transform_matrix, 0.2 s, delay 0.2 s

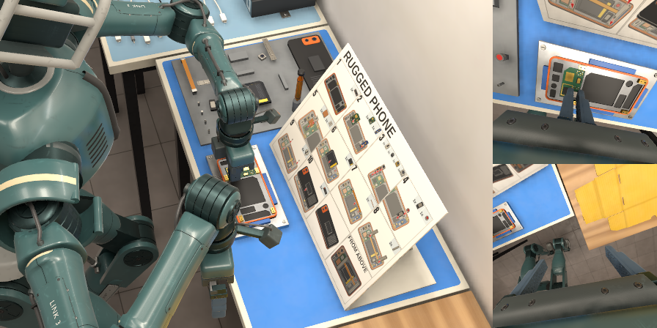R 300 -328 253, 0 0 -100, 0 -100 0, 110. L 385 35 31, -1 0 -100, 16 -99 0, 7. Base. Camera 233 -949 1360, 11 60 -79, 99 -14 2
right matrix: 1.000 0.000 0.000 0.300 0.000 -1.000 0.000 -0.328 0.000 0.000 -1.000 0.253; gripper: 0.110
left matrix: 0.988 0.156 -0.005 0.385 0.156 -0.988 -0.002 0.035 -0.006 0.001 -1.000 0.031; gripper: 0.007
base: 0.000 0.000 0.000

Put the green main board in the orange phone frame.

left matrix: 0.988 0.156 -0.006 0.385 0.156 -0.988 -0.002 0.035 -0.006 0.001 -1.000 0.031; gripper: 0.022
